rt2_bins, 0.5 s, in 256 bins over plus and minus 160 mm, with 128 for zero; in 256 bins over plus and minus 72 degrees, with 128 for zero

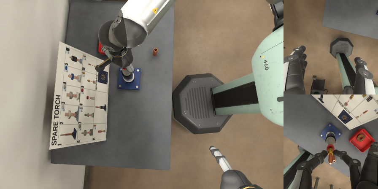R 609 -137 250, -1 -1 -100, 60 -80 0, 15, tips 0 -18 145, 23 102 130, 0 15 147, -23 103 129. L 339 276 345, 0 0 -100, 0 -100 0, 126, tips 0 76 145, 23 -74 147, 0 -74 147, -23 -74 147. Base. Camera 556 78 880, -1 -14 -99, -100 9 0

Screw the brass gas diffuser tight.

0 128 129 128 128 128 132 255 128 133 126 128 125 131 128 118 124 128 123 132 128 128 128 128 128 128 0 128 128 128 128 128 128 128 128 128 128 128 128 128 128 128
